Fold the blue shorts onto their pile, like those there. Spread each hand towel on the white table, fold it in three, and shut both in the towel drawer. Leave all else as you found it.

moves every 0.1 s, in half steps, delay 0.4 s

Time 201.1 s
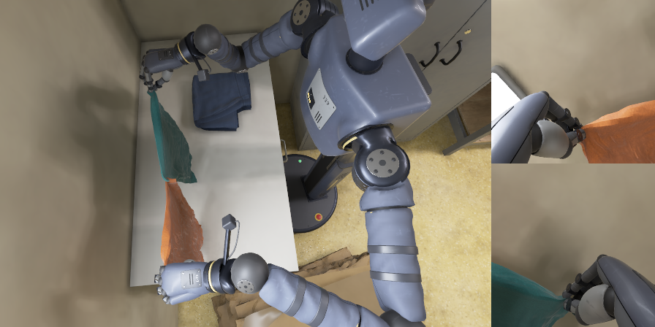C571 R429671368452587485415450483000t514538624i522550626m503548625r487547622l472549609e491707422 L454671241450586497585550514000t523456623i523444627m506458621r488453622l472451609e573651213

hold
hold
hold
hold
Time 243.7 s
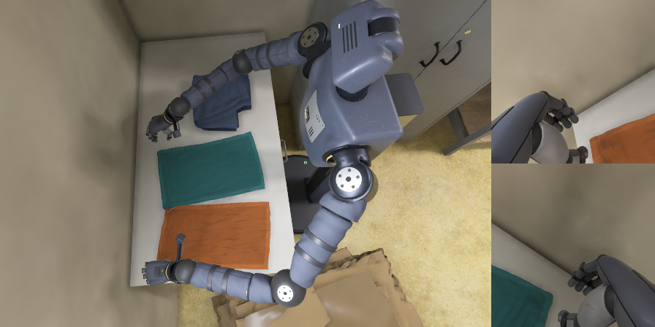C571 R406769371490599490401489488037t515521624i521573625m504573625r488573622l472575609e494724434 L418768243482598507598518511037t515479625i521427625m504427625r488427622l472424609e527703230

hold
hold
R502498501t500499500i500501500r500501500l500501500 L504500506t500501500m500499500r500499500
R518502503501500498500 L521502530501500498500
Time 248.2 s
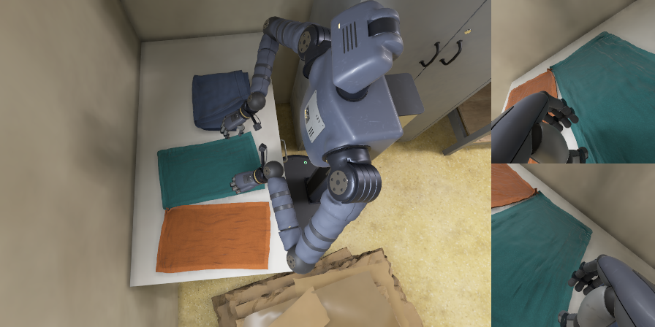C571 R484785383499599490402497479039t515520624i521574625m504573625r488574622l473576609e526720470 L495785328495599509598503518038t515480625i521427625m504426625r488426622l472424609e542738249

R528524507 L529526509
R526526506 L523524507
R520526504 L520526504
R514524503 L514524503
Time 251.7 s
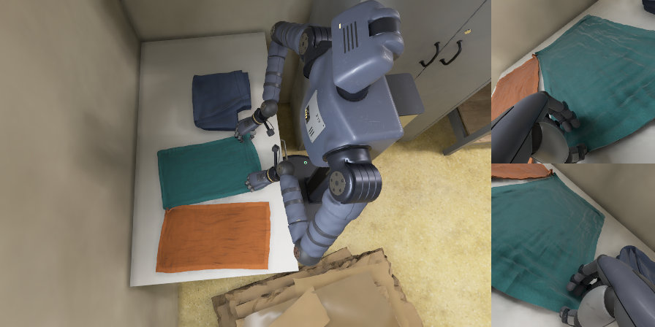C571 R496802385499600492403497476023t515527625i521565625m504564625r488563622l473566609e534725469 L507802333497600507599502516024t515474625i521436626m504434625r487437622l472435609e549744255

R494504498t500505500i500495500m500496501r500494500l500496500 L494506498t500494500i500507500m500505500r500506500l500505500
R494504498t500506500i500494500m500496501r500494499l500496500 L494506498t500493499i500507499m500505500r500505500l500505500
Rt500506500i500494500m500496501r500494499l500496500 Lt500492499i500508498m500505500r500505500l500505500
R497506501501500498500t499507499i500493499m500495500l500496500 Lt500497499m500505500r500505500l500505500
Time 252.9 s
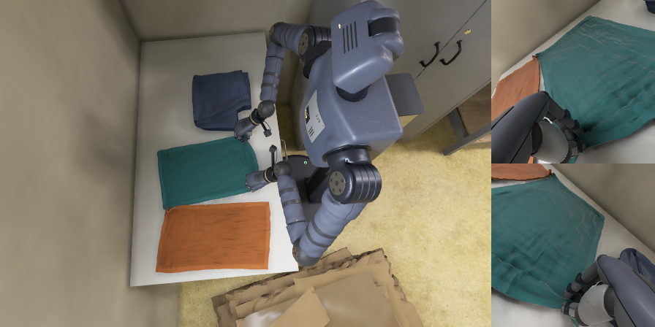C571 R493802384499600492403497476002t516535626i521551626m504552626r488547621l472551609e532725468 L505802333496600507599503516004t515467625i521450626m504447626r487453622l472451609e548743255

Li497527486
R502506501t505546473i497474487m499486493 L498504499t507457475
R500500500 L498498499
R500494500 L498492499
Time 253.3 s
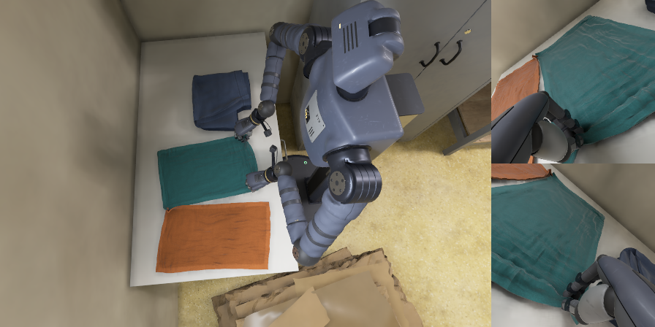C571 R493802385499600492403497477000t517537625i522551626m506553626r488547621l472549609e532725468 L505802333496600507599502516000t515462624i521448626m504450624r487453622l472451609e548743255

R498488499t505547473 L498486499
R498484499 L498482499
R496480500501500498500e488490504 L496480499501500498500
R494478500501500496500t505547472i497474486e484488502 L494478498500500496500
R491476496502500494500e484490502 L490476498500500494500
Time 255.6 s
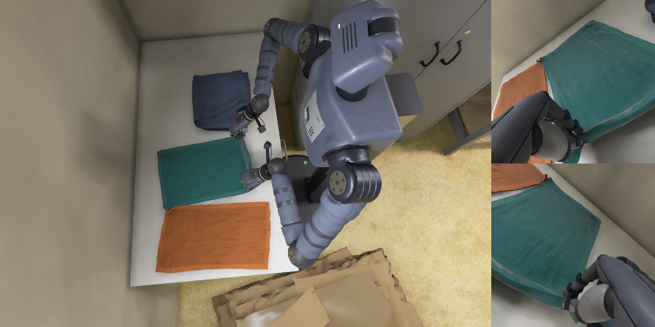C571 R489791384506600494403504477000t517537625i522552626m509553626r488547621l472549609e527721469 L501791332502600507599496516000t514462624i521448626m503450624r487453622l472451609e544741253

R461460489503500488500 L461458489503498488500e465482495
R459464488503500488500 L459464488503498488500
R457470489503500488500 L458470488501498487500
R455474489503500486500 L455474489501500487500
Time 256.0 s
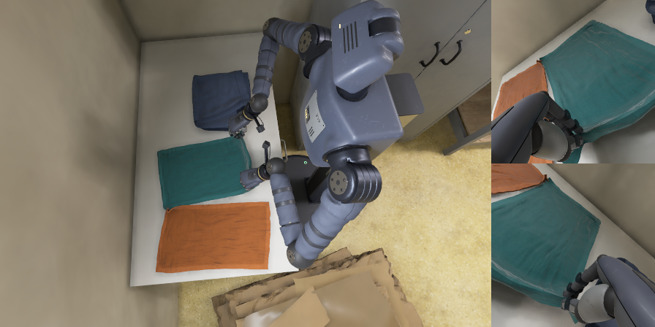C571 R487788383507600495403506477000t517537625i522552626m509553626r488547621l472549609e526721469 L499788331505600508598494517000t514462624i521448626m503450624r487453622l472451609e543740253

R449478486504500484500 L449480488503500486500
R442484488504500484500 L443484486504500484500
R441490487504500484500 L439490485502500484500
R441496485504500484500e455494463 L441494487502500484500e463480507
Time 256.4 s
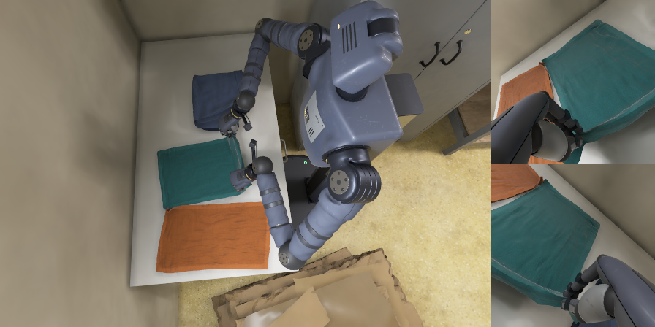C571 R479781381516599496404515477000t517537625i522552626m509553626r488547621l472549609e518718467 L491781329514599509597485518000t514462624i521448626m503450624r487453622l472451609e536737252

R444504484504500484500e456496459 L442504488504500484500e467480508
R443512486504500484500e459500456 L443512486504500484500
R443520486504500484500 L446520485504500484500
R447526488504500484500 L448524486504500484500
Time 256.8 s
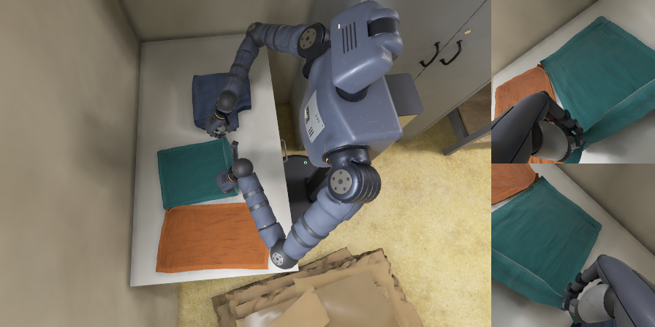C571 R467778378528596499406527478000t517537625i522552626m509553626r488547621l472549609e509718461 L479778326525596511595473517000t514462624i521448626m503450624r487453622l472451609e529733253

R453528488504500484500 L451528487502500484500
R459526490503500486500 L459528490501500486500
R464528492504500489500 L464528492503500488500
R466530493504500491500 L467530491502498490500
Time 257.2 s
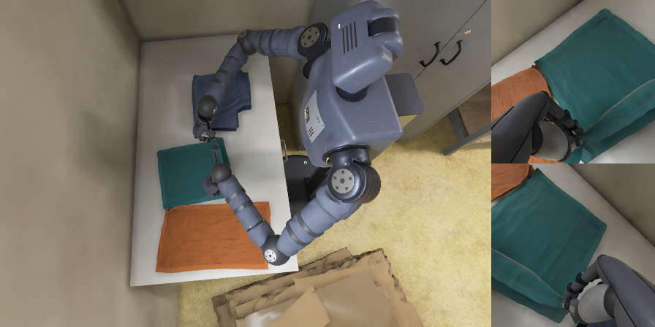C571 R455781375540592502410539479000t517537625i522551626m509553626r488547621l472549609e500718451 L468781324537592514591461516000t514462624i521448626m503450624r487453622l472451609e522730256

R471530493502500490500 L469530492502498490500
R472528493502500490500 L471528493502500490500
R474526494503500493500 L474526494501500492500
R477524493502500494500 L478524496500500494500
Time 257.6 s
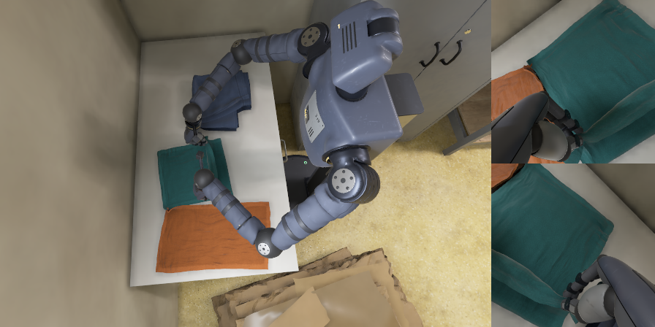C571 R447787373549587505415549480000t517537625i522551626m509553626r488547621l472549609e494719441 L459787322547587516586451515000t514461624i521448626m503450624r487453622l472451609e517729261

R479522494502500494500 L481522494502500494500
R483520495502500494500 L483520495501500496500
R490512498 L489512496
hold
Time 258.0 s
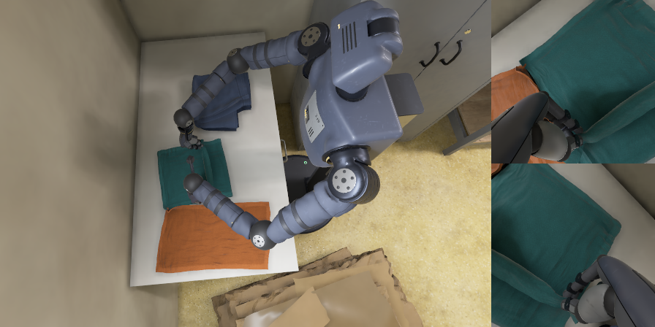C571 R441793372555583506419555480000t517537625i521551626m509553626r488547621l472549609e490720431 L453793320553583517582445515000t514461624i521448626m503450624r487453622l472451609e513729267

hold
hold
R500500500
hold
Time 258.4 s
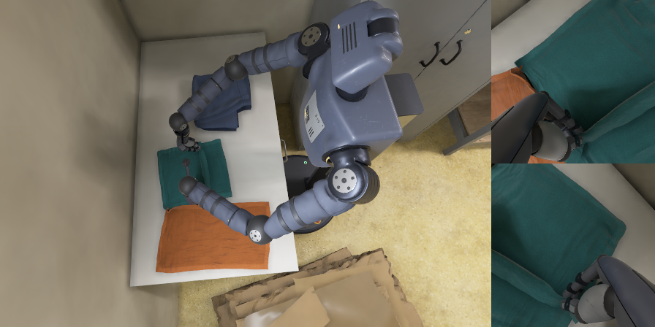C571 R438796371558581507421558481000t517537625i521551626m509553626r488547621l472549609e488720424 L450796320555582517580442515000t514461624i521448626m503450624r487453622l472451609e510728271

hold
hold
hold
hold
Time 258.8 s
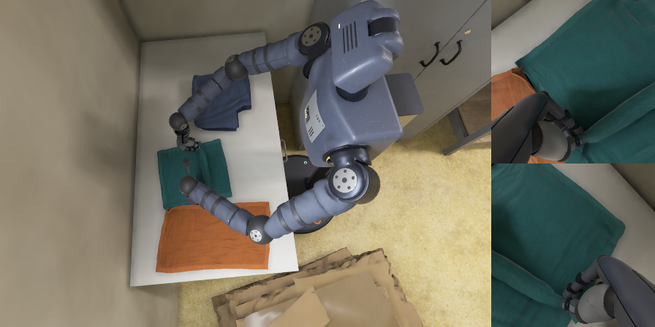C571 R438796371557582507420558481000t517537625i521551626m509553626r488547621l472549609e488720424 L450796320555582517581443515000t514461624i521448626m503450624r487453622l472451609e510728271

R500498500499500502500t504545474i497475487m496487493r500501501l500501500 L500498500t506460477i497525487m501509495r500499500l500499500
R500494500t501527487i499490495m496498497r499511502l497508502 L500496500499500502500t504478490i499509496m501498499r499491501l497492502
R502494501499500504500t499496498i500516501m496516500r499523502l498524502 L500494500499500504500t501508500i500486501m501483501r499474501l498476502
R502494501t499476500i500527500m499526500r499533501l500531500 L502494501499500504500t501524500i499477499m501473501r500471501l500469500
R502494501499500504500t499471500i498524499m500524500r501523499 L502492501499500504500t501530501i499475499m501476501r500480499
R500494500499500504500t499477500i499519498m500515499r501511498 L502494501500500504500t500523500i500480498m500483500r501490499
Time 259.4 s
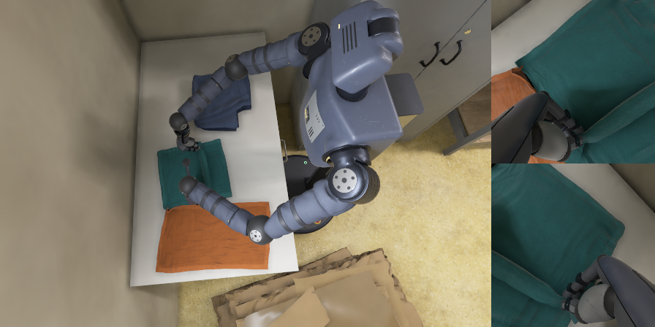C571 R438796371557582507420557481000t516537625i521551626m506553626r487548622l472549609e488720424 L450796320555582517581443515000t514461624i521448626m503450624r487453622l472451609e510728271

R500494500499500504500t500492499i500507499m500505500r501503498l501505499 L500494500t500508500i500491500m500493500r501494499l502495499
R500494500500500504500r500502499 L500494500499500504500i500497500
R502494501t500501500 L500494500499500504500
R503494499499500504500 L502494501499500504500
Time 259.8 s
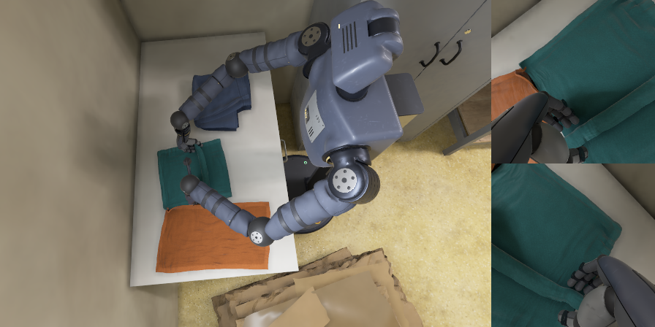C571 R438794371554584506418554480046t515516625i521576626m504578625r487579623l472580610e489720426 L450795320552584516582446516044t515484625i521425626m504424625r487424622l471420610e511728270

R503494499 L500494500499500504500
R500494500499500504500 L502494501
L502496501501500503500
hold
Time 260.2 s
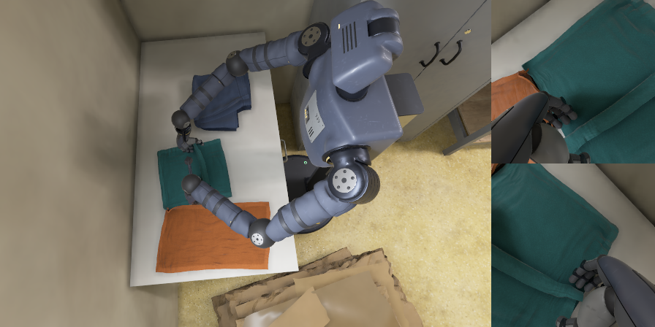C571 R438793372552585506417552480053t515513624i521581625m504580625r487581621l472583609e489720428 L450794320550585516584448516053t515487624i521419625m504419625r488419622l473417609e512728268

hold
L500500500
hold
L500500500
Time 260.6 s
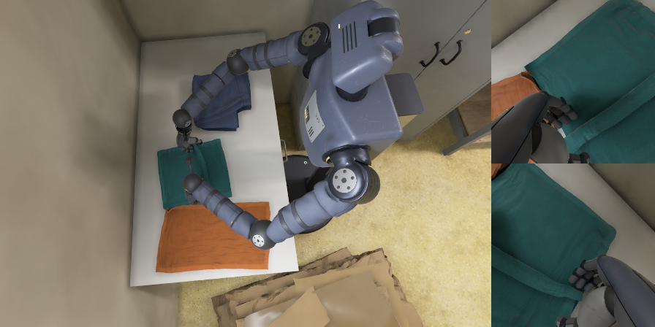C571 R438792371550586505416550480052t515513624i521581625m504580625r487581621l472583609e490720430 L450793320548586516585450516053t515487624i521419625m504419625r488419622l473417609e512728267

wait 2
R507500503497500514500 L506500502497500514500
R514500503494500526500 L514500503494500526500
R517498505492500531500e527504556 L520498504494500532500e533510466
R516498504492500531500 L517498505494500532500
R512500503492500531500 L514502503494500532500
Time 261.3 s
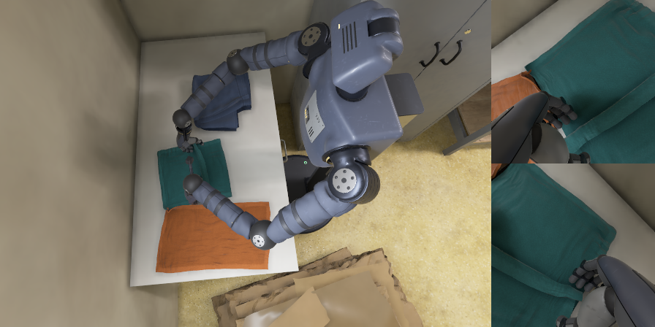C571 R438792371549587505415549480052t515513624i521581625m504580625r487581621l472583609e490720430 L450793320547587516586451516053t515487624i521419625m504419625r488419622l473417609e513728267

R510504502492500531500 L509504504494500532500
R507506503492500531500 L507504503494500532500
R507508503492500531500 L508508501495500530500
R506514500492500531500 L506516500495500530500
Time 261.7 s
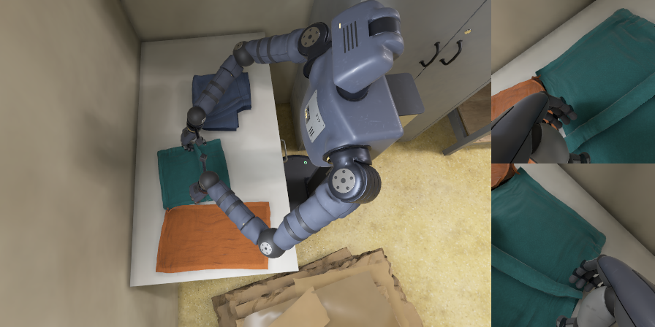C571 R440793372528596500406527478052t515513624i521581625m504580625r487581621l472583609e495721440 L453793320525596511595473518053t515487624i521419625m504419625r488419622l473417609e519731261

R504522501492502531500 L504522500494500532500
R504522501492500531500 L504520501494502532500
R502516501493500528500 L502516501495500528500
R494508498495500517500 L494508498498500516500
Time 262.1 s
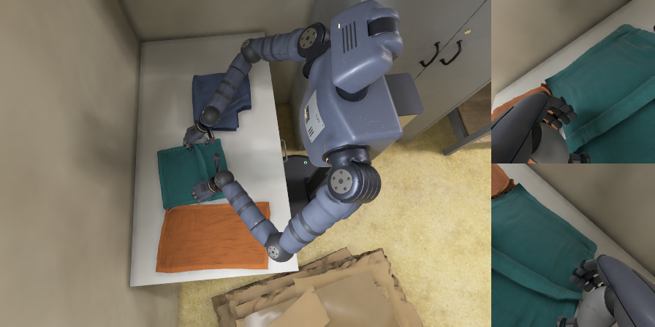C571 R441794372505600494403503477052t515513624i521581625m504580626r487581621l472583609e503725447 L453794321502600507598496518053t515487624i521419625m504419625r488419622l473417609e526734258

R485504494 L486504497500500506500e493498502
R474502494 L472500493
R468502494e480496486 L467502491499500502500
R466500493499500502500e479494483 L467500491
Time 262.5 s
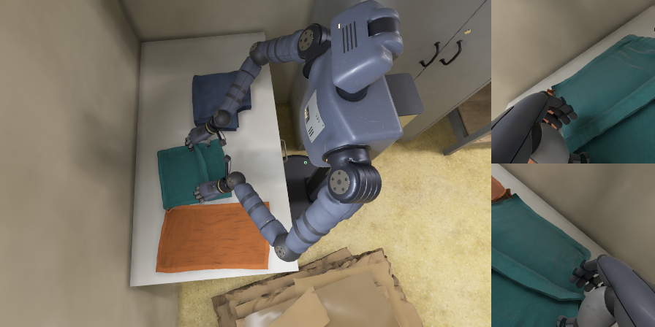C571 R441798372484598489404482477052t515513624i521581625m504580626r487581621l472583609e512731449 L453798321481598504597518518053t515487624i521419625m504419625r488419622l473417609e533739258

R470498490 L469500492
R471498493 L471500493
R472500493 L472500493
R472500493 L472498493
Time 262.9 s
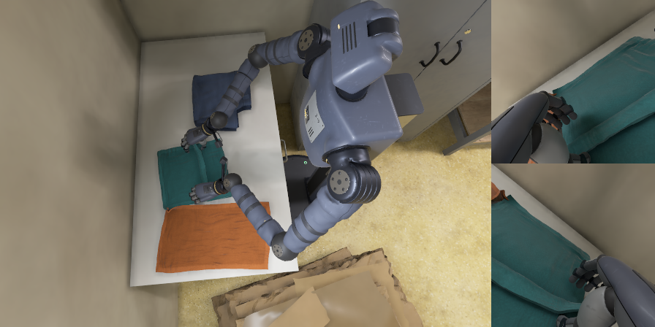C571 R435798371483598488405481477052t515513624i521581625m504580626r487581621l472583609e511732447 L447799319479598503596520518053t515487624i521419625m504419625r488419622l473417609e531738259

R472500493 L472498493
R472498493 L472500493
R472498493 L472500493
R474500494 L474500494
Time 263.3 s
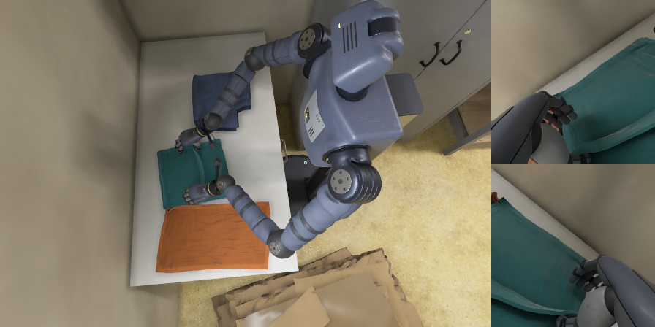C571 R429798369482598488405480477052t515513624i521581625m504580626r487581621l472583609e507731443 L441799318479598503596520518053t515487624i521419625m504419625r488419622l473417609e528737261

R475500492 L475498492
R474494494 L475496492t500499500
R476492495501500498500 L474492494501500498500
R477484493501500496500 L478482496500500496500e477482499
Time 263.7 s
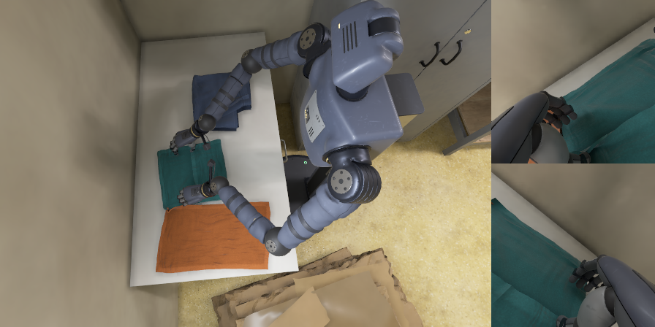C571 R423798368482598488405480477052t515513624i521581625m504580626r487581621l472583609e503731439 L435798316479598503596520518053t515487624i521419625m504419625r488419622l473417609e525736263

R479476494502500494500 L480476496500500496500
R488482497 L486482497
L496494499501500498500
hold
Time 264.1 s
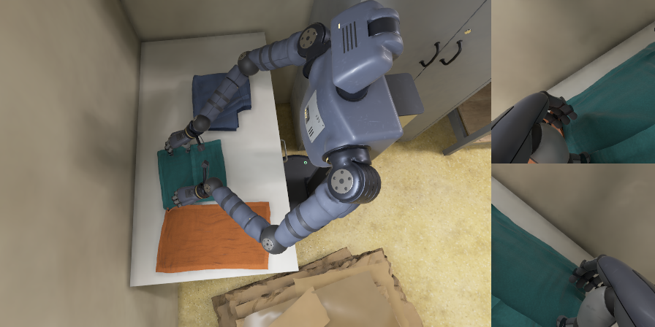C571 R417797366483598488405481477052t515513624i521581625m504580626r487581621l472583609e500729436 L430797315480598504597519518052t515486624i521419625m504419625r488419622l473417609e522735264

hold
L500500500
hold
R510488491501502498500t500505500i500495500m500495500r500495500l500495500 L507488488501502498500t500495500i500505500m500505500r500505500l500504500
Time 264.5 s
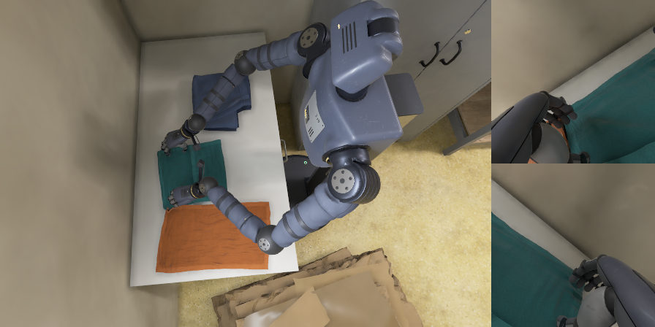C571 R415794366485598489404483477052t515513624i521581625m504580626r487581621l472583609e497727435 L428795314482598504597517518052t515486624i521419625m504419625r488419622l473417609e518732264

R528466472501502496500e494492504 L522466466501504496500
R542452459502504494500t500505500i500495500m500495500r500495500l500495500e492490503 L532452446500506494500t500495500i500505500m500505500r500505500l500504500
R550452451502504494500t500504500i500495500m500496500r500495500l500496500 L539452440500508494500t500496500i500505500m500505500r500504500l500504500
R555464449501502492500t500503500 L541464439502508494500t500490498i500505499m500503499l500504500
R555478449501502492500t500509499i500495499m500497499r500498500 L543478440502506494500t500498500i500502500m500502500l500502500
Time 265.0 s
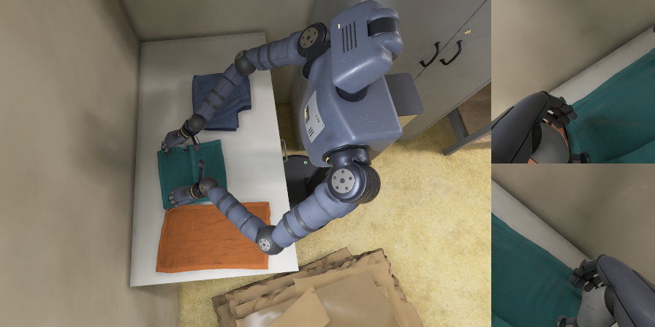C571 R416793365486598489404484477051t515514624i521580625m504580626r487580621l472582609e497727435 L428794314483598504597516517050t515486624i521420625m504420625r488420622l473418609e519732262

R557490447502504494500t500501500i500499500m500499500 L548490439500506494500t500490498i500506499m500503499l500501500
R564498441t500507499i500496499m500497499 L554498435500506494500t500503501i500499501m500500501l500501500e548466439
R571500435501502498500t500497501i500501501m500500501 L558500430i500499500e554462440
R573498430499502497500m500501500 L563500428501504498500
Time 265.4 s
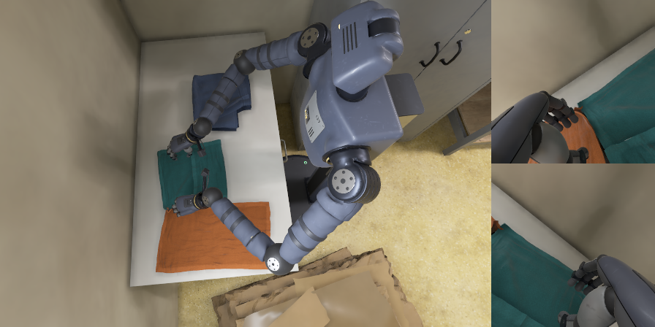C571 R426784355490599491403488480039t515519624i521573625m504573625r487574621l472576609e496726434 L436784301487599505598512512037t515479624i521427625m504427625r488426622l473423609e525726247

R576500429499504497500e509524450 L567500428501504498500
R577500430501504498500i500501500e509522445 L570500427501504498500
R579500430501502498500 L569500428499504497500
R580500433501502496500 L570500431500504496500
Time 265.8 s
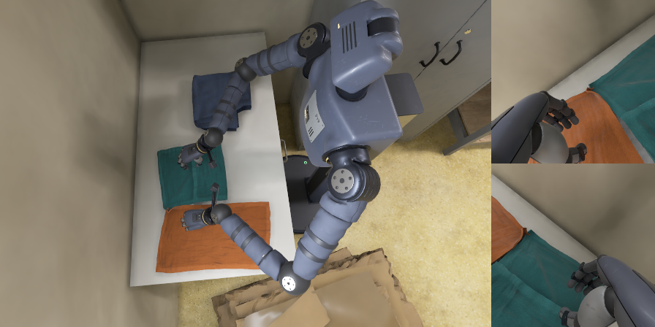C571 R440783343492599492402491482030t515525624i521570625m504571625r487573621l472575609e498731427 L447783287491599506599509509033t515476624i521429625m504428625r488427622l473425609e535719234

R579500437 L570498437501504496500
R579500441501502498500 L570500442501506498500
R577500447501504498500e521516446 L569500450501506498500
R576500455501504498500e521512452 L567500460500504496500
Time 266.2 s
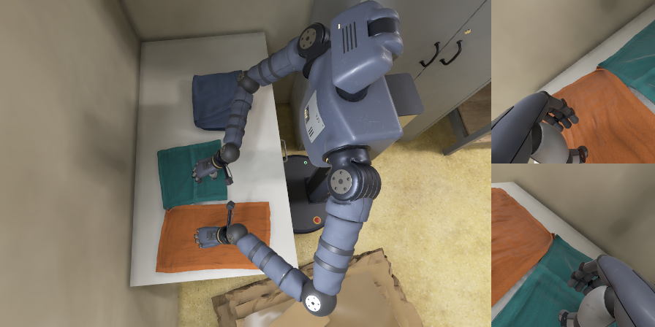C571 R456783328494599492402492484036t515521625i521572625m504573625r487573621l472575609e500736416 L462783272492599506600508506036t515478625i521428625m504427626r488427622l473425609e550709223

R573502462501502498500 L565502467
R575504469499502497500 L564506474501502498500
R575508474499502497500 L566510481501504498500
R579516475501500498500 L568516482
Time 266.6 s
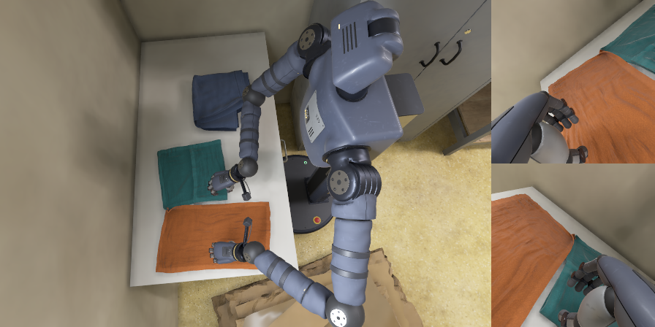C571 R473783315495600492401494486036t515521625i521572625m504573625r487573621l472575609e505740403 L477783259494600507600506502036t515478625i521428625m504427626r488427622l473425609e563698216

R576522476501500498500e535514471 L564520485501502498500
R572524481e532512474 L562524486501502498500
R563524486501502498500e531512480 L556526490499502497500
R555526492501502496500 L548526493499502497500
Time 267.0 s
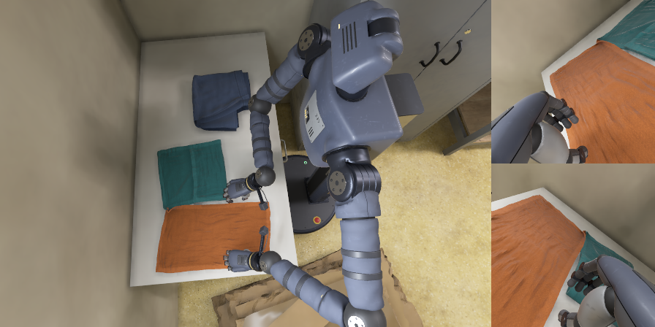C571 R489784307496600492401496488036t515521625i521572625m504573625r487573621l472575609e512744395 L491784253496600507600504500036t515478625i521428625m504427626r488427622l473425609e571688214

R545526496e521508491 L539526498501502498500
R536528501e501500496 L533526498
R527528502e497496497 L526528500
R519528501e497496497 L519530501
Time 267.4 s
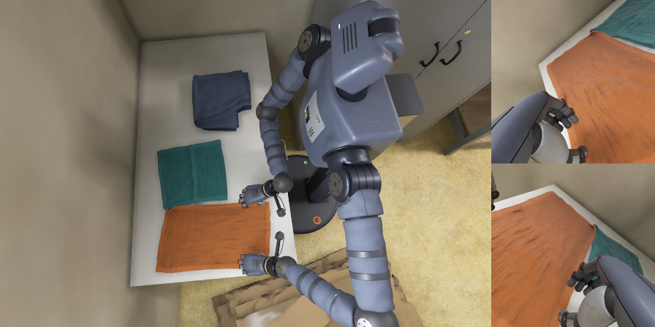C571 R505789303497600493401497489036t515521625i521572625m504573625r487573621l472575609e519747390 L505789250497600507600503498036t515478625i521428625m504427626r488427622l473425609e575683214

R513522501e495498496 L513524501
R506512500e496498499
R502502501
hold
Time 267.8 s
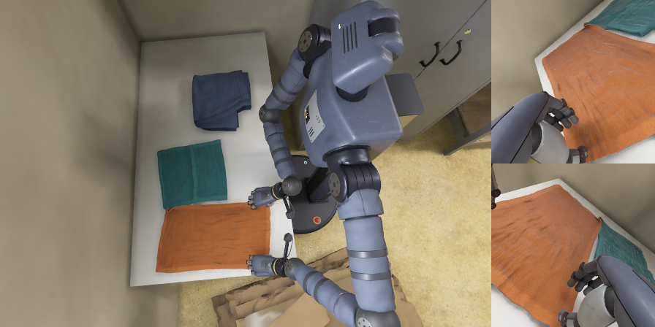C571 R513795303498600493401498489036t515521625i521572625m504573625r487573621l472575609e522748388 L512795249498600507600502497036t515478625i521428625m504427626r488427622l473425609e575684214

hold
hold
R500506500e494498500 L499506502
R498512499e491496496 L497514501
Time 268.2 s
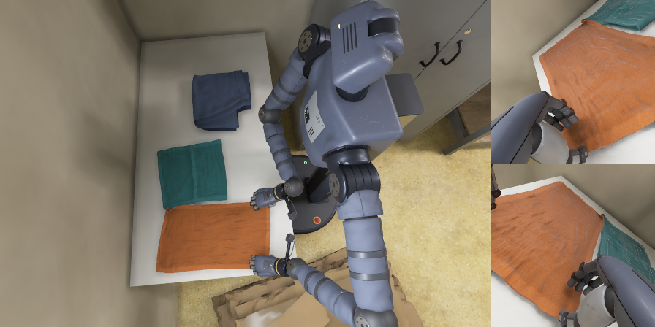C571 R515798303498600493401498489036t515521625i521572625m504573625r487573621l472575609e521747387 L514798249498600507600502497036t515478625i521428625m504427626r488427622l473425609e575686214

R498516499e494496498 L496516500
R498516499e498498499 L496514500
R498516499e496498499 L497516501
R498514499e493496497 L497514501
R498510499e494496498 L498508499
